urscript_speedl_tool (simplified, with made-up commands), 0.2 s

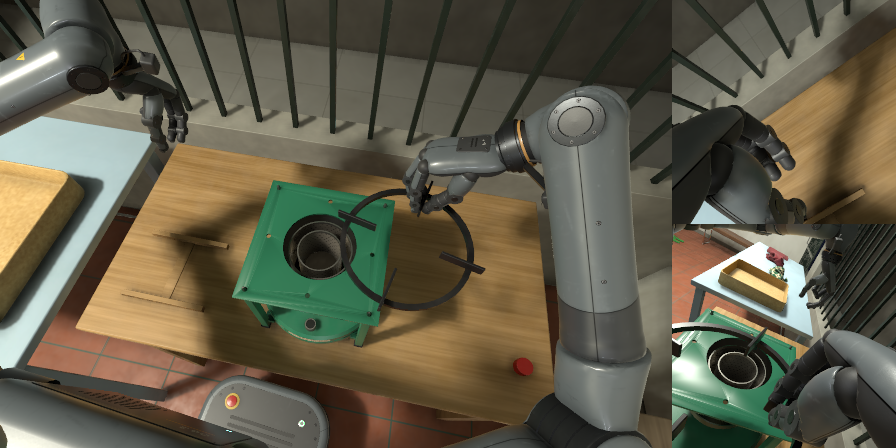R 139 447 287, -20 97 -11, -91 -14 38, 0, tips 17 40 123, 24 54 125, 6 54 124, -13 53 120. L -304 491 456, -2 90 -43, -16 -42 -89, 29, tips 17 -24 124, 26 -69 125, 6 -69 125, -13 -40 66. Base. Camera 1520, 1 87 49, 100 -1 0

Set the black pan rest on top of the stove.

right: speedl(in_tool([0.041, 0.213, 0.068, 0.06, 0.05, -0.37]), a=5)
right: rq_move(255)
right: set_thumb([0.000, 0.000, 0.000])
right: set_index([0.000, 0.000, 0.000])
right: set_middle([0.000, 0.003, 0.007])
right: set_ring([0.000, 0.000, 0.000])
left: speedl(in_tool([0.000, 0.000, 0.000, 0.00, 0.00, 0.00]), a=5)
left: rq_move(179)
left: set_thumb([0.000, 0.000, 0.000])
left: set_index([0.000, 0.000, 0.000])
left: set_middle([0.000, 0.000, 0.000])
left: set_ring([0.000, 0.000, 0.000])
set_base([0.000, 0.000, 0.00])
